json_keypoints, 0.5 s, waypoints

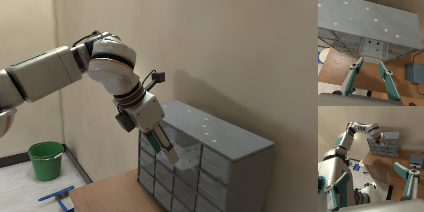R 321 -61 266, 15 82 -55, 97 -22 -7, 144. L 544 334 38, 37 37 -85, 71 -71 0, 55. Camera 613 -226 347, -15 94 -32, 98 17 5
{"right": {"points": [303.0, -159.0, 332.6, 241.0, -42.7, 271.5, 400.4, -78.7, 260.6]}, "left": {"points": [499.7, 289.4, 139.6, 570.9, 307.7, 37.6, 517.8, 360.5, 37.5]}}

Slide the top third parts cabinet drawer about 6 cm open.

{"right": {"points": [302.7, -158.8, 332.6, 240.7, -42.5, 271.5, 400.2, -78.6, 260.7]}, "left": {"points": [494.3, 284.0, 139.8, 563.2, 304.2, 37.6, 514.2, 352.9, 37.6]}}
